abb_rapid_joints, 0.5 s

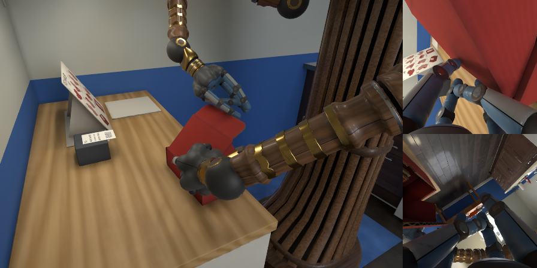R joints 38 108 -126 113 -9 42 69, 502 -4 1079, -42 69 -59, -30 51 81, 0, tips 0 28 160, 32 5 190, 0 34 189, -30 6 189. L joints 37 87 -128 81 -1 46 124, 695 48 955, -13 -87 -47, -84 35 -41, 0, tips 0 -28 159, 32 -5 189, -1 -36 190, -32 -4 189. Torso joints 417. Base. Camera 950 608 1382, -41 -79 -46, -89 46 1
T_ROB_R: MoveAbsJ [38.0,107.5,-125.8,112.7,-8.9,41.5,69.0], vmax, fine, tool0;
T_ROB_R: g_MoveTo 0.0;
T_ROB_R: Set_thumb [0.0,27.9,159.9];
T_ROB_R: Set_index [32.4,5.4,189.9];
T_ROB_R: Set_middle [-0.4,34.4,189.0];
T_ROB_R: Set_ring [-29.8,5.6,188.9];
T_ROB_L: MoveAbsJ [37.4,87.3,-128.4,80.9,-1.1,46.5,123.9], vmax, fine, tool0;
T_ROB_L: g_MoveTo 0.0;
T_ROB_L: Set_thumb [0.0,-27.7,159.5];
T_ROB_L: Set_index [32.1,-5.5,189.0];
T_ROB_L: Set_middle [-1.1,-35.5,189.9];
T_ROB_L: Set_ring [-31.7,-3.8,189.2];
Set_torso [417.1];
Set_base [0.0,0.0,0.0];

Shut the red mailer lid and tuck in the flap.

T_ROB_R: MoveAbsJ [37.7,107.3,-129.2,117.6,-9.7,30.3,71.1], vmax, fine, tool0;
T_ROB_R: Set_thumb [0.0,28.9,159.0];
T_ROB_R: Set_index [32.6,5.5,189.4];
T_ROB_R: Set_middle [-0.4,32.7,187.8];
T_ROB_R: Set_ring [-34.4,1.4,190.4];
T_ROB_L: MoveAbsJ [37.8,87.0,-128.2,81.2,-1.4,46.3,123.1], vmax, fine, tool0;
T_ROB_L: Set_thumb [0.0,-29.5,158.5];
T_ROB_L: Set_index [32.2,-5.4,189.0];
T_ROB_L: Set_middle [-1.1,-33.9,189.7];
T_ROB_L: Set_ring [-30.5,-3.2,189.3];
Set_base [0.0,-0.1,0.0];
